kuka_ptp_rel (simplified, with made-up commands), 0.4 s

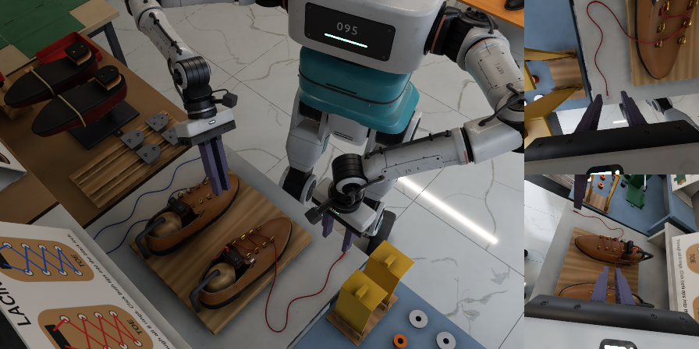R joints 93 57 -93 118 79 -53 -15, 512 -130 179, 44 43 -79, 90 -26 36, 15. L joints 108 29 -120 98 103 -67 46, 470 142 90, 1 0 -100, -27 -96 0, 44. Torso joints 358. Base. Camera 967 264 1071, -48 -30 -82, -47 88 -4

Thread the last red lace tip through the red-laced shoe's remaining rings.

R: PTP_REL {A1 -0.06, A2 -0.01, A3 -0.06, A4 0.10, A5 -0.21, A6 0.05, A7 0.15}
L: PTP_REL {A1 -3.75, A2 -0.56, A3 -3.19, A4 -1.00, A5 -3.23, A6 4.84, A7 0.29}
SET_torso({t1 1.0})
